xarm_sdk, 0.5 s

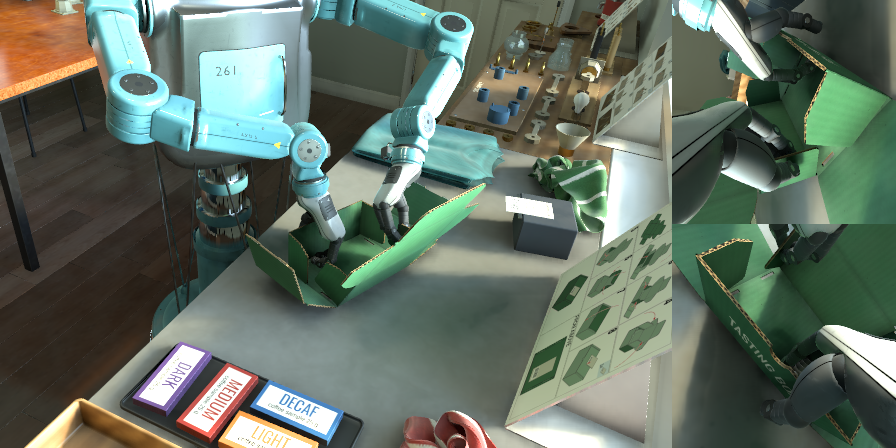R 485 -26 23, -38 -14 -91, 86 31 -40, 30, tips 15 21 124, 21 65 124, 4 67 124. L 570 120 59, 45 13 -89, -29 96 -1, 0, tips 15 -39 123, 22 -50 124, 5 -51 125. Base. Camera 1247 -520 688, -68 49 -55, 54 84 8
right.set_servo_cartesian([484.5, -25.6, 22.6, -156.1, 0.0, 110.1])
right.set_gripper_position(268)
right.move_thumb(15.4, 20.9, 124.2)
right.move_index(20.7, 64.9, 124.2)
right.move_middle(4.3, 67.5, 123.9)
left.set_servo_cartesian([570.4, 119.8, 58.6, -179.4, 27.7, -162.9])
left.set_gripper_position(0)
left.move_thumb(14.7, -38.8, 123.4)
left.move_index(22.4, -50.2, 124.1)
left.move_middle(4.6, -51.5, 125.4)
base.move(0.0, 0.0, 0.0)

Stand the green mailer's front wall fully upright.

right.set_servo_cartesian([481.0, -27.6, 15.0, -155.0, 0.1, 110.1])
right.set_gripper_position(305)
right.move_thumb(15.4, 19.9, 124.2)
right.move_index(20.7, 68.2, 125.2)
right.move_middle(4.2, 70.0, 124.8)
left.set_servo_cartesian([549.0, 118.7, 41.3, -170.7, 36.4, -162.3])
left.move_thumb(18.3, -62.9, 112.8)
left.move_index(20.2, -39.6, 118.5)
left.move_middle(4.7, -42.0, 120.1)
base.move(-0.1, 0.1, 0.0)
